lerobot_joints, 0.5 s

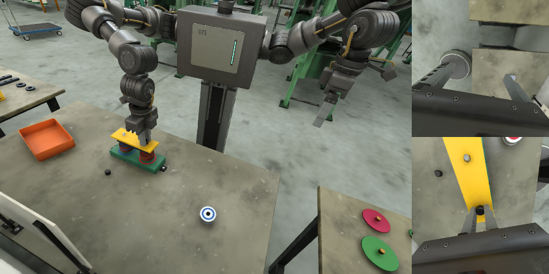R joints 107 15 -116 98 -67 13 89, 527 -128 121, 0 0 -100, -99 11 0, 18. L joints 152 45 -138 112 -77 37 -142, 440 390 338, 0 0 -100, 96 -28 0, 110. Torso joints 706. Base. Camera 984 186 612, -74 -16 -65, -29 95 10
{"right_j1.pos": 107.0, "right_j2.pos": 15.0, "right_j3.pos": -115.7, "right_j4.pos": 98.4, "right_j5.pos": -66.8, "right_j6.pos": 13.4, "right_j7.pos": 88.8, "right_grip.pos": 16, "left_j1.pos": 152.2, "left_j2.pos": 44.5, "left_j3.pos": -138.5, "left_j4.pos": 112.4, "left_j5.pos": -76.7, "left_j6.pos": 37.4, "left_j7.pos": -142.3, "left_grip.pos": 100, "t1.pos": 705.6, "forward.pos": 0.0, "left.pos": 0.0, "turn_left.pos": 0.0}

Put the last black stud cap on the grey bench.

{"right_j1.pos": 108.8, "right_j2.pos": 14.9, "right_j3.pos": -115.1, "right_j4.pos": 96.7, "right_j5.pos": -68.0, "right_j6.pos": 15.8, "right_j7.pos": 87.2, "right_grip.pos": 0, "left_j1.pos": 152.1, "left_j2.pos": 44.5, "left_j3.pos": -138.5, "left_j4.pos": 112.3, "left_j5.pos": -76.7, "left_j6.pos": 37.4, "left_j7.pos": -142.3, "left_grip.pos": 100, "t1.pos": 705.6, "forward.pos": 0.0, "left.pos": 0.0, "turn_left.pos": 0.0}
